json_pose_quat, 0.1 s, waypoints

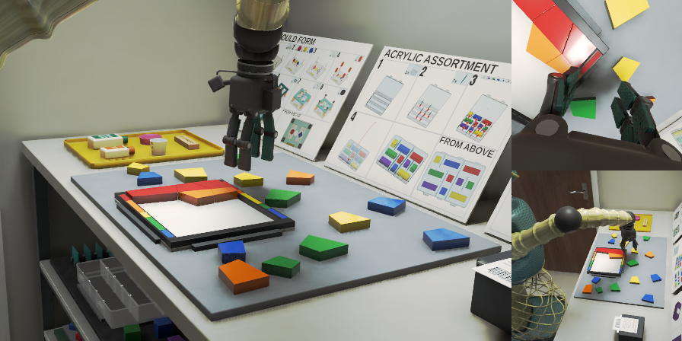R 768 -53 938, 3 8 -100, 97 25 4, 64. Base. Camera -28 -915 1236, 66 70 -27, 73 -68 3
{"arm": {"position": [0.768, -0.053, 0.938], "rotation": [0.014, -0.611, -0.790, -0.038], "gripper": 0.064}, "base": [0.000, 0.000, 0.000]}

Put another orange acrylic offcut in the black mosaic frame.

{"arm": {"position": [0.875, -0.056, 0.938], "rotation": [0.004, -0.900, -0.435, -0.009]}}
